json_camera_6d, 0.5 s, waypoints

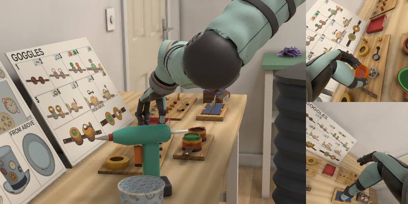R 127 -309 1200, 3 97 22, -81 -11 57, 81, tips 13 -10 103, 18 89 104, 3 90 105. L -1 61 1101, 3 97 22, 68 14 -72, 34, tips 13 -16 105, 20 -62 105, 6 -63 106. Camera 374, -3 -97 -22
{"right": {"position": [0.127, -0.309, 1.200], "rotation": [-0.583, 0.196, -0.789, -0.812, -0.110, 0.573], "gripper": 0.081, "thumb": [0.013, -0.010, 0.103], "index": [0.018, 0.089, 0.104], "middle": [0.003, 0.090, 0.105]}, "left": {"position": [-0.001, 0.061, 1.101], "rotation": [0.732, -0.173, 0.659, 0.681, 0.141, -0.719], "gripper": 0.034, "thumb": [0.013, -0.016, 0.105], "index": [0.020, -0.062, 0.105], "middle": [0.006, -0.063, 0.106]}}

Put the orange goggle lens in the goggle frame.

{"right": {"position": [0.126, -0.309, 1.200], "rotation": [-0.583, 0.198, -0.788, -0.812, -0.103, 0.574], "gripper": 0.081, "thumb": [0.013, -0.010, 0.103], "index": [0.018, 0.089, 0.104], "middle": [0.003, 0.090, 0.105]}, "left": {"position": [0.088, 0.032, 1.155], "rotation": [0.733, -0.170, 0.659, 0.680, 0.143, -0.719], "gripper": 0.019, "thumb": [0.014, -0.027, 0.103], "index": [0.019, -0.055, 0.104], "middle": [0.006, -0.057, 0.104]}}
